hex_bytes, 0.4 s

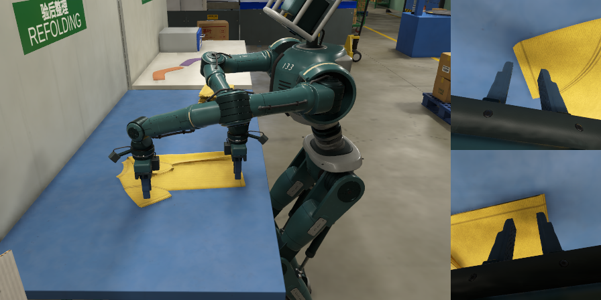R 35 639 1145, -1 100 1, 8 1 -100, 30. L -248 630 1019, 0 100 0, -10 0 100, 36. Base. Camera 1477, 0 43 90, 100 1 0

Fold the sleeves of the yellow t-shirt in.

81E88682C800800800B9585A81F84C800800800AC3800800800
